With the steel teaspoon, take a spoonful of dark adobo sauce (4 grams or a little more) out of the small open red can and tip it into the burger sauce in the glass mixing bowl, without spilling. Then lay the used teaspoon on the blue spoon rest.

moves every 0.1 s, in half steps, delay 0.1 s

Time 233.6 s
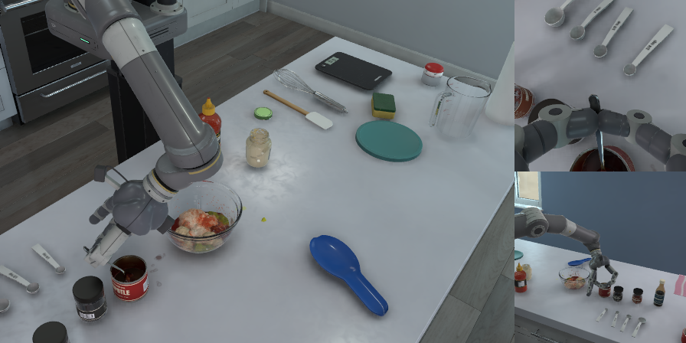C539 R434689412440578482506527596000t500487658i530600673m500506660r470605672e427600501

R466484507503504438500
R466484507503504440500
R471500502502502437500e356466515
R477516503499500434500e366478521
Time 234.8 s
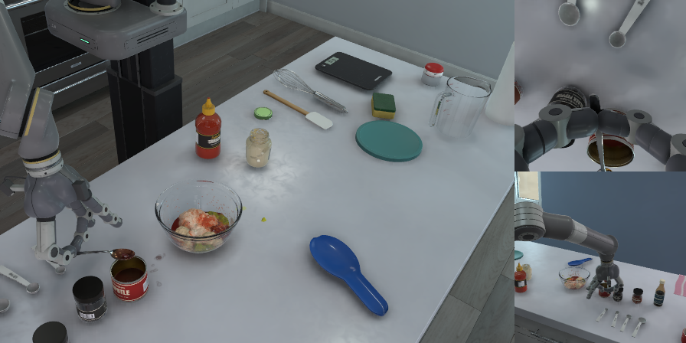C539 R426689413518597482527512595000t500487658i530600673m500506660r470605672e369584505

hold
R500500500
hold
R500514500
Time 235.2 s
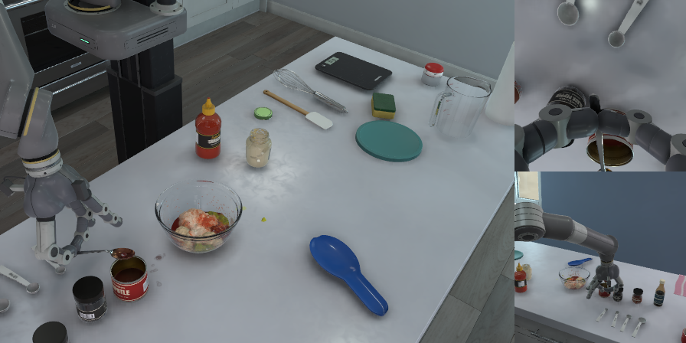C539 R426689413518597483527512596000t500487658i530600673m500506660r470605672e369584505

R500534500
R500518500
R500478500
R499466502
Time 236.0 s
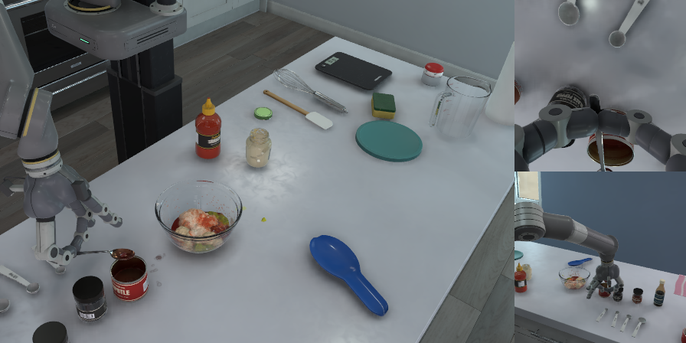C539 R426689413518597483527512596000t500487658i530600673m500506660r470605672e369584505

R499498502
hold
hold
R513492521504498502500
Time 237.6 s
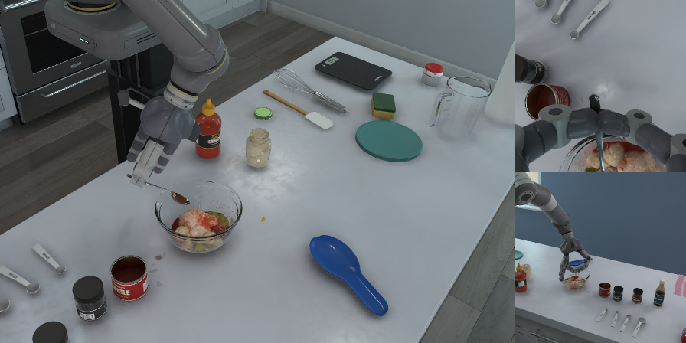C539 R452671446453582469495532594000t500487658i530600673m500506660r470605672e408563512

R533488510490492546500e620532516
R517492505494496528500e577516519
R505498502e532508508
hold
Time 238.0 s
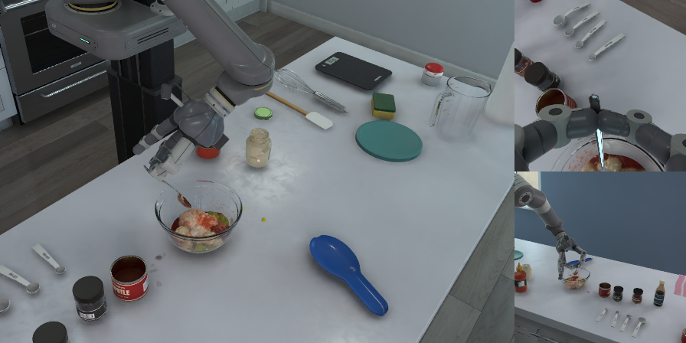C539 R458668448434564462481534592000t500487658i530600673m500506660r470605672e430569514

hold
R502500501
hold
hold
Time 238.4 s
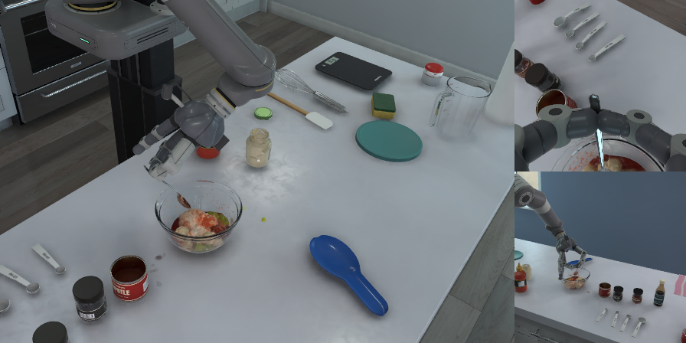C539 R458668448433564462481535592000t500487658i530600673m500506660r470605672e431570514

hold
hold
R470490478503504484500
R441482452506510468500
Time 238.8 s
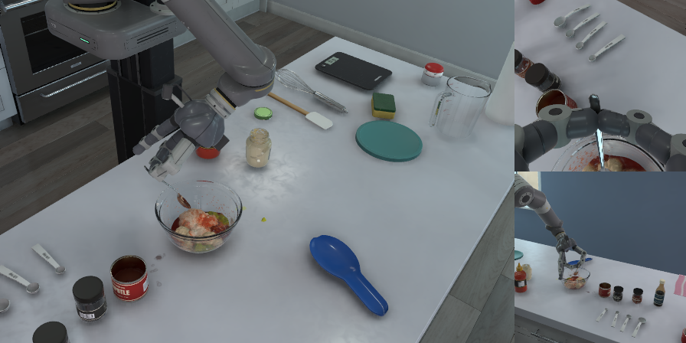C539 R457668447434565462482534592000t500487658i530600673m500506660r470605672e431570514

R419480422509516469500e404494475
R419488403511518481500e437526470
R435502399507516499500e490552469
R450512406505510513500
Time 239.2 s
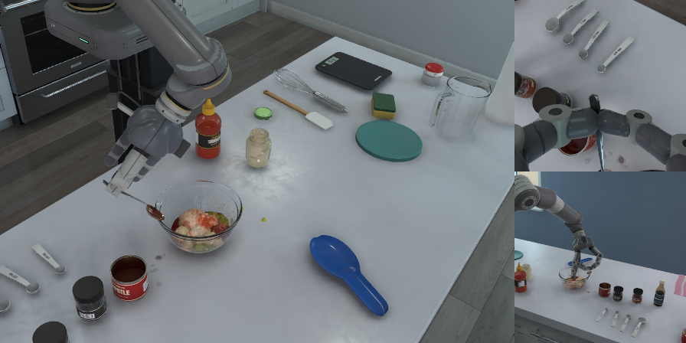C539 R441665429443578475499530595000t500487658i530600673m500506660r470605672e414569509

R466518419500504524500
R479524434497500531500
R495520458496498524500
R501508483497498512500
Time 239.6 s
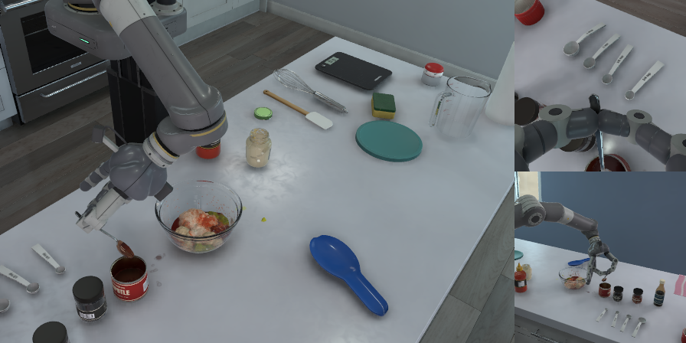C539 R434670413429567478497528596000t500487658i530600673m500506660r470605672e426588504

hold
hold
R502504501497498503500
R509530500494490513500
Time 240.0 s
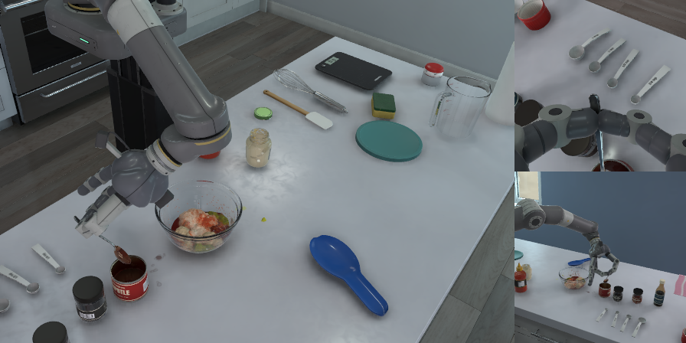C539 R434670412427565477496530595000t500487658i530600673m500506660r470605672e430593504

R513554501493484521500
R515562500493488521500
R512556499497494516500
R504536500499498506500
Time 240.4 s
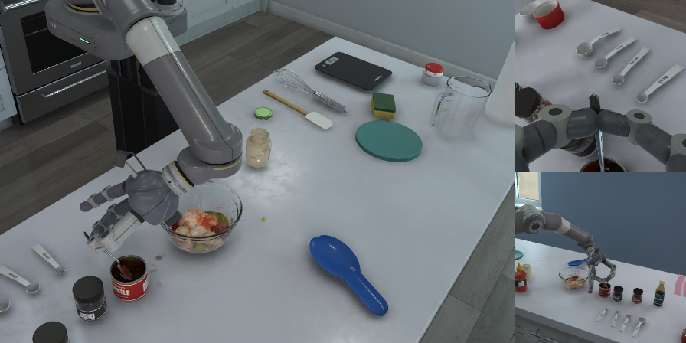C539 R436681412422553468484532593000t500487658i530600673m500506660r470605672e435599504

R499516502501502492500e488506492
R488522501508516462500e439486479
R478534501515526432500e397472465
R470520500512522429500e375438477
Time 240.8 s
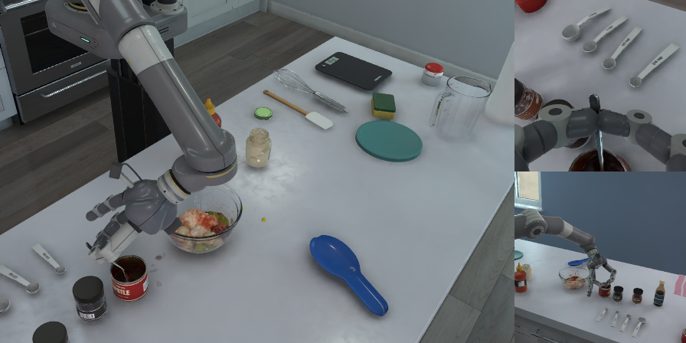C539 R436687412430567476496530595000t500487658i530600673m500506660r470605672e432603502

R466496502505510434500e369412490
R469482506503504440500e357420502
R466484507503504440500e351446506
R468498503501502439500e346472512
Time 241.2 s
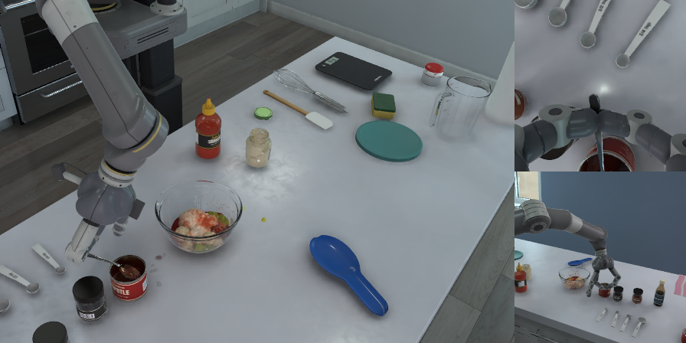C539 R430688413466593484517522596000t500487658i530600673m500506660r470605672e405589499

R477512503497500437500e352492517
R486522502495500437500e369502523
R490514502497500448500e401506522
R494494499498500471500e447498516
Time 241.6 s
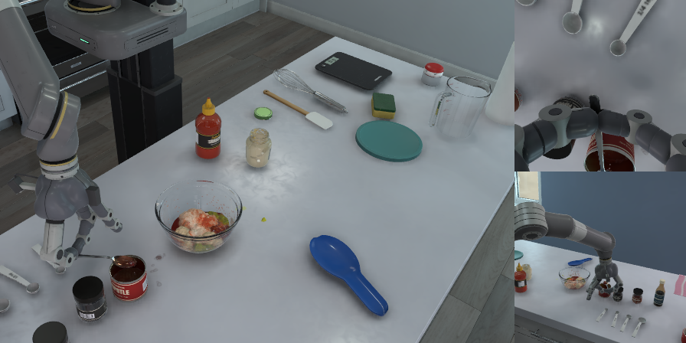C539 R426691413508598482526515595000t500487658i530600673m500506660r470605672e375585503

R500484500
R501490503
hold
R498500499
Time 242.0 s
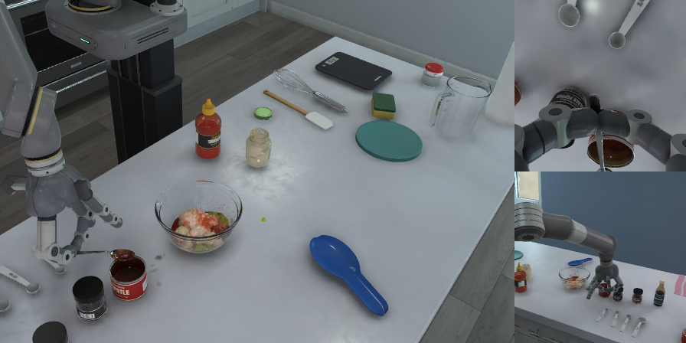C539 R426689413516597482527513595000t500487658i530600673m500506660r470605672e369585505

hold
hold
hold
hold
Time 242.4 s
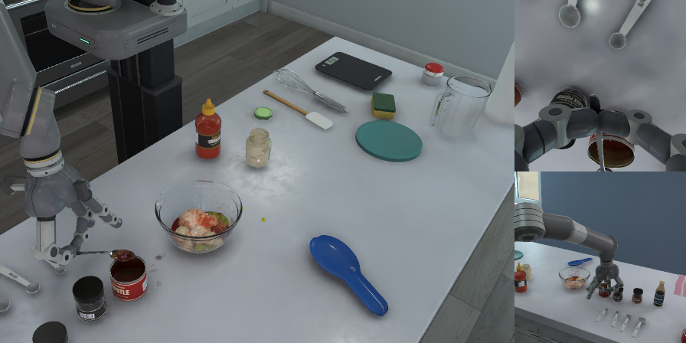C539 R426689413517597482527513595000t500487658i530600673m500506660r470605672e369585505

R500508500
R500528500
R500526500
R499492502
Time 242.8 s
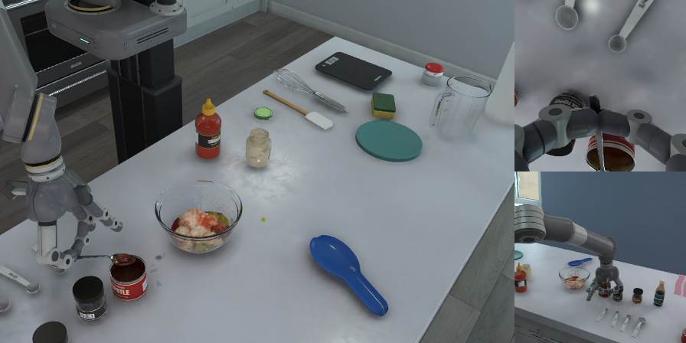C539 R426693413517597482527513595000t500487658i530600673m500506660r470605672e369586505

R499468502
R499478502
hold
hold
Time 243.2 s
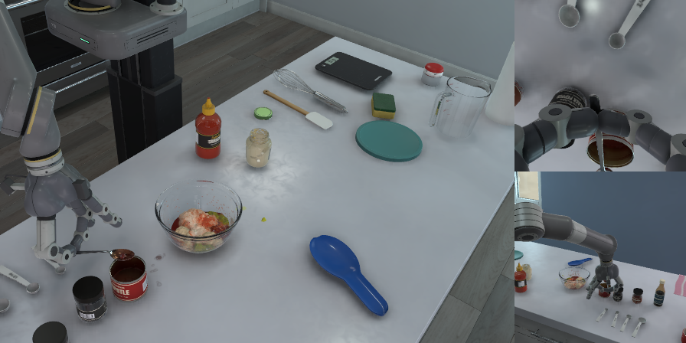C539 R426689413517597482527513595000t500487658i530600673m500506660r470605672e369585505

R500498500
hold
hold
hold
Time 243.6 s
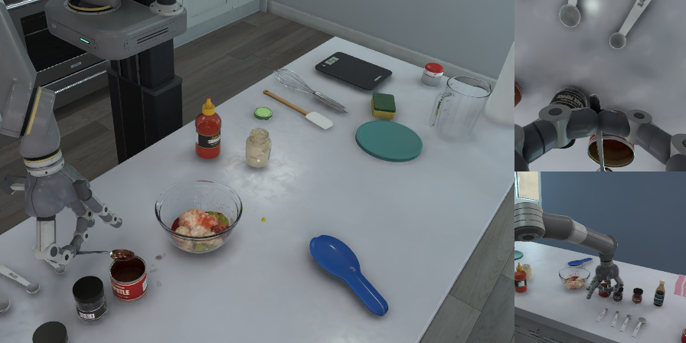C539 R426689413517597482527513595000t500487658i530600673m500506660r470605672e369585505

R513492521504498502500
R526482544508498501500
R543466565509496504500e510460513
R553458578508494508500e518446519
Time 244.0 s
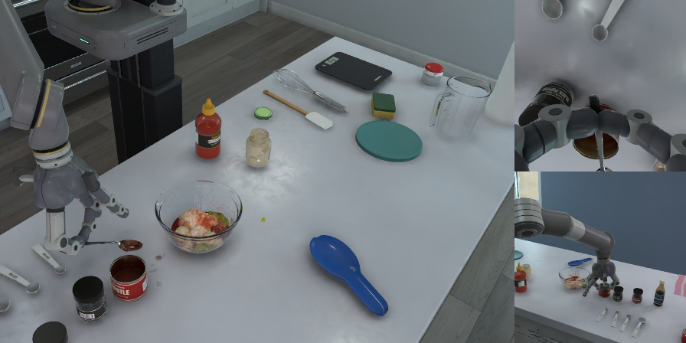C539 R430687420516598485526510596000t500487658i530600673m500506660r470605672e370582506

R560466586501492512500e531438523
R563478589496492518500e549436522
R558476581492492534500e586430523
R550468566489490550500e615440518
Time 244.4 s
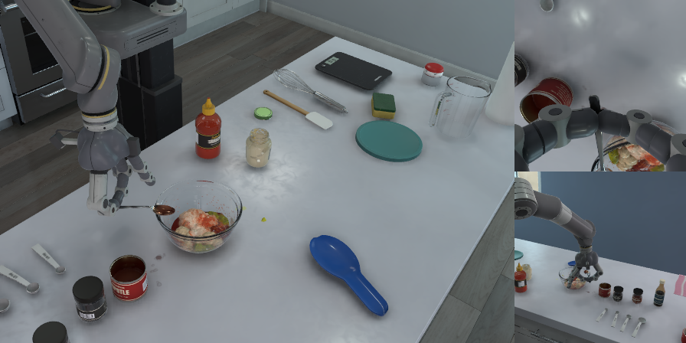C539 R442680438505599485519514597000t500487658i530600673m500506660r470605672e376568511

R540466542486490562500e622474506
R533466519483492569500e626508492
R534470508482492571500e631534486
R540474509483490569500e636546490
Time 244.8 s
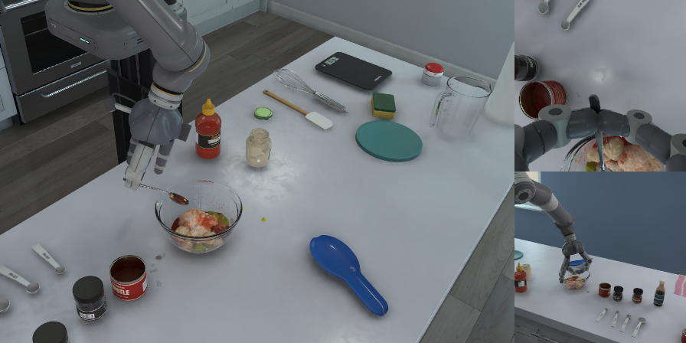C539 R450672446462589473501530595000t500487658i530600673m500506660r470605672e401561513

R542482510487490560500e631546501
R537488510490490548500e617538513
R520494504493494530500
hold
